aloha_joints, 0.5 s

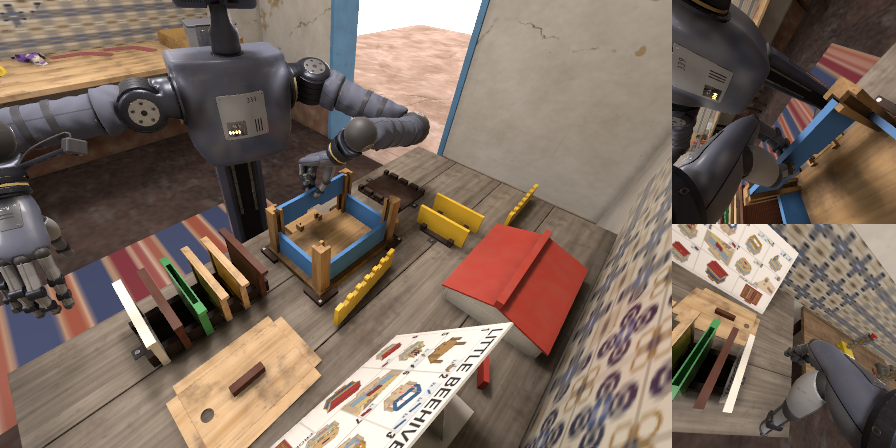R joints 1 86 18 120 78 -76 30, 456 -406 223, 0 0 -100, 100 0 0, 96, tips 15 -12 123, 21 106 124, 4 106 125, -13 107 122, -28 104 102. L joints 67 45 -62 120 119 -92 -96, 333 99 144, 8 -32 -94, 97 24 0, 6, tips 16 -35 124, 23 -56 125, 7 -56 125, -10 -43 56, -22 -41 51. Torso joints 633. Base. Camera 932 -188 635, -63 38 -67, 49 87 4
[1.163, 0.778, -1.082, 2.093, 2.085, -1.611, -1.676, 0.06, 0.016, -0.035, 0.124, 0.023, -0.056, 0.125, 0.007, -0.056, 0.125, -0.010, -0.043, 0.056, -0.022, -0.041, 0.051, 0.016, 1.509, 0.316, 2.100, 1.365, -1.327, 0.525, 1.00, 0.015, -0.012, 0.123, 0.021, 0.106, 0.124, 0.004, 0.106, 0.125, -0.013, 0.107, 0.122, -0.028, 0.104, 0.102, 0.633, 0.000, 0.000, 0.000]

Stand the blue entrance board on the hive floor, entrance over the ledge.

[1.038, 0.790, -1.139, 2.076, 1.946, -1.557, -1.775, 0.00, 0.016, -0.045, 0.120, 0.022, -0.052, 0.123, 0.006, -0.051, 0.123, -0.010, -0.043, 0.056, -0.021, -0.040, 0.052, 0.016, 1.509, 0.317, 2.100, 1.366, -1.327, 0.525, 1.00, 0.015, -0.012, 0.123, 0.021, 0.106, 0.124, 0.004, 0.106, 0.125, -0.013, 0.107, 0.122, -0.028, 0.104, 0.102, 0.633, 0.000, 0.000, 0.000]
